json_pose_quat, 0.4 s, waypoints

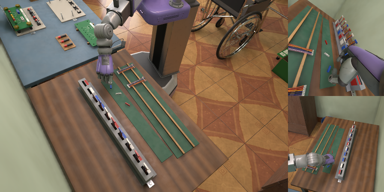R 488 480 847, 2 4 -100, 34 94 4, 10, tips 18 27 104, 18 68 105, 6 36 87, -8 31 79, -18 32 70. Base. Camera 651 1084 1593, -30 -50 -81, -90 43 7
{"arm": {"position": [0.488, 0.480, 0.847], "rotation": [0.004, 0.172, 0.985, 0.021], "gripper": 0.010, "thumb": [0.018, 0.027, 0.104], "index": [0.018, 0.068, 0.105], "middle": [0.006, 0.036, 0.087], "ring": [-0.008, 0.031, 0.079], "little": [-0.018, 0.032, 0.070]}, "base": [0.000, 0.000, 0.000]}

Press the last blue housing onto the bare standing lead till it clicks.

{"arm": {"position": [0.487, 0.482, 0.846], "rotation": [-0.161, 0.181, 0.969, 0.050], "index": [0.018, 0.069, 0.105], "middle": [0.006, 0.036, 0.086], "ring": [-0.008, 0.031, 0.078], "little": [-0.017, 0.032, 0.071]}}
